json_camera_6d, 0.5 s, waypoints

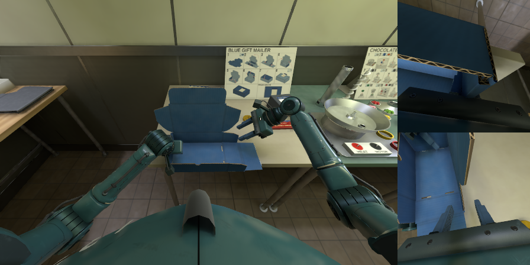R 182 0 614, -64 41 66, 4 -83 55, 50. L -116 77 617, -1 23 97, -100 2 -1, 9. Base. Head 0 46. Camera 515, 0 -70 -72
{"right": {"position": [0.182, 0.000, 0.614], "rotation": [-0.771, -0.381, -0.511, 0.043, -0.831, 0.554], "gripper": 0.050}, "left": {"position": [-0.116, 0.077, 0.617], "rotation": [0.018, 0.973, -0.231, -1.000, 0.016, -0.010], "gripper": 0.009}, "base": [0.000, 0.000, 0.000], "head": [-0.001, 0.798]}

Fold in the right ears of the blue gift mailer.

{"right": {"position": [0.164, 0.037, 0.627], "rotation": [-0.889, -0.250, -0.383, 0.052, -0.887, 0.459], "gripper": 0.050}, "left": {"position": [-0.117, 0.078, 0.618], "rotation": [0.017, 0.974, -0.228, -1.000, 0.015, -0.012], "gripper": 0.000}, "base": [0.000, 0.000, 0.000], "head": [-0.001, 0.797]}
